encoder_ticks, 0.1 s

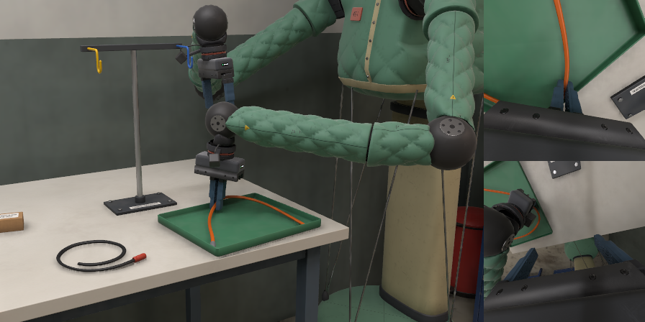R joints 56 11 -57 100 63 -116 70, 701 112 1043, -9 5 -99, 5 -100 -5, 110. L joints 38 40 -50 99 52 -90 85, 767 236 823, 8 -5 -100, 67 -74 9, 5. Torso joints 785. Camera 1308 1454 1272, -43 -87 -25, -89 45 0
2684,2177,1403,3183,2769,734,2847,110,2482,2498,1479,3173,2637,1019,3017,5,785

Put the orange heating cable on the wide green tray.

2684,2177,1403,3183,2769,734,2847,110,2482,2498,1479,3172,2639,1019,3013,16,785
